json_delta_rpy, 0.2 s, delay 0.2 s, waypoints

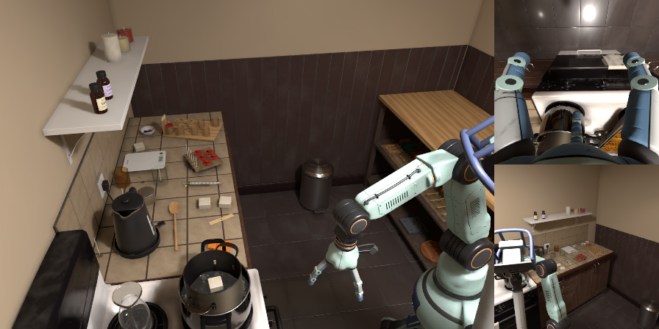R 335 295 1116, 1 0 -100, 0 100 0, 142, tips 0 -82 147, 71 41 147, -71 41 147. Base. Camera 295 1045 2034, 33 -75 -57, -92 -39 -2

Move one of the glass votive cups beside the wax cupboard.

{"arm": {"position": {"x": 0.0, "y": 0.0, "z": 36.0}, "rotation": {"roll": -0.1, "pitch": 0.3, "yaw": 0.0}}}
